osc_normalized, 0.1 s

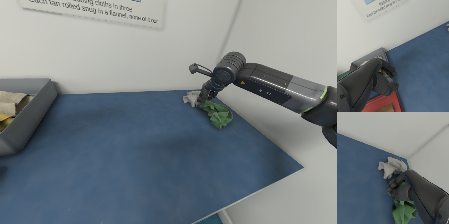R 647 -386 851, 1 1 -100, 85 -52 0, 0, tips 12 47 124, 26 50 126, 6 60 124, -10 43 56, -22 41 51. L 505 199 1002, 0 -26 -97, -100 0 0, 20, tips 15 -29 124, 24 -64 126, 7 -64 126, -10 -40 66, -22 -39 59. Base. Head -22 16. Camera 277 -35 1126, 72 -36 -59, -35 -93 14

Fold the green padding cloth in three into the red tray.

[-0.020, 0.043, 0.060, 0.015, -0.007, 0.006, 1.00, 0.000, 0.000, 0.000, 0.000, 0.000, 0.000, 0.000, 0.000, 0.000, 0.000, 0.000, 0.000, 0.000, 0.000, 0.000, 0.000, 0.000, 0.000, 0.000, 0.000, 0.000, 0.58, 0.000, 0.000, 0.000, 0.000, 0.000, 0.000, 0.000, 0.000, 0.000, 0.000, 0.000, 0.000, 0.000, 0.000, 0.000, 0.000, 0.000, 0.000, 0.000, 0.000]
